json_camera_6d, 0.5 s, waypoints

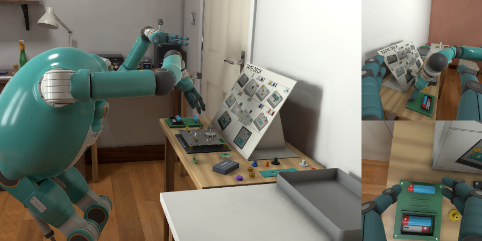R 68 -57 1695, 43 83 35, 36 20 -91, 71, tips 0 -45 146, 12 43 146, -12 44 147. L -42 -346 1735, 49 32 -81, -87 12 -48, 126, tips 0 75 145, 12 -74 147, -12 -74 147. Base. Camera 497, 2 -96 -28
{"right": {"position": [0.068, -0.057, 1.695], "rotation": [0.830, -0.518, 0.208, 0.356, 0.205, -0.912], "gripper": 0.071, "thumb": [0.000, -0.045, 0.146], "index": [0.012, 0.043, 0.146], "middle": [-0.012, 0.044, 0.147]}, "left": {"position": [-0.042, -0.346, 1.735], "rotation": [0.056, -0.938, -0.343, -0.867, 0.125, -0.482], "gripper": 0.126, "thumb": [0.000, 0.075, 0.145], "index": [0.012, -0.074, 0.147], "middle": [-0.012, -0.074, 0.147]}, "base": [0.000, 0.000, 0.000]}

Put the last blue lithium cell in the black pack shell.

{"right": {"position": [0.068, -0.021, 1.704], "rotation": [0.830, -0.520, 0.202, 0.348, 0.198, -0.917], "gripper": 0.071, "thumb": [0.000, -0.046, 0.146], "index": [0.012, 0.043, 0.146], "middle": [-0.012, 0.044, 0.147]}, "left": {"position": [-0.042, -0.346, 1.735], "rotation": [0.056, -0.938, -0.343, -0.867, 0.125, -0.482], "gripper": 0.126, "thumb": [0.000, 0.075, 0.145], "index": [0.012, -0.074, 0.147], "middle": [-0.012, -0.074, 0.147]}, "base": [0.000, 0.000, 0.000]}
